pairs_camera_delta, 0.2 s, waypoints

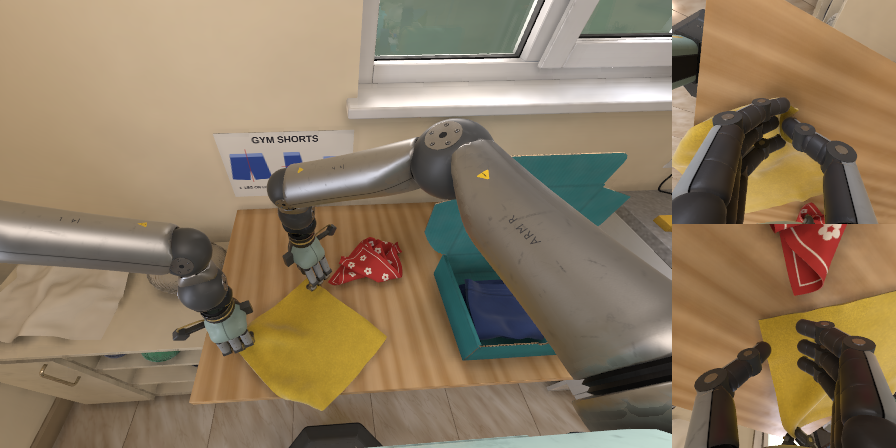R -70 137 740, 5 70 71, 71 48 -52, 27, tips 0 -23 144, 23 21 146, 0 22 146, -23 21 146. L -224 261 644, 0 66 75, -38 -70 61, 2, tips 0 7 143, 23 -3 144, 0 -13 148, -23 -4 144. Base. Camera 714, 0 -66 -75

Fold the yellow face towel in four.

R: position x=-20 y=+9 z=+21 rotation rx=-0.6 ry=-1.9 rz=-2.3 grip=-1 thumb thumb_x=+0 thumb_y=+0 thumb_z=+0 index index_x=+0 index_y=+0 index_z=+0 middle middle_x=+0 middle_y=+0 middle_z=+0 ring ring_x=+0 ring_y=+0 ring_z=+0 | L: position x=+0 y=+0 z=+0 grip=-2 thumb thumb_x=+0 thumb_y=-8 thumb_z=-4 index index_x=+0 index_y=-1 index_z=+0 middle middle_x=+0 middle_y=+10 middle_z=-3 ring ring_x=+0 ring_y=+1 ring_z=+0 | base forward=+0 left=+0 turn_left=+0.0
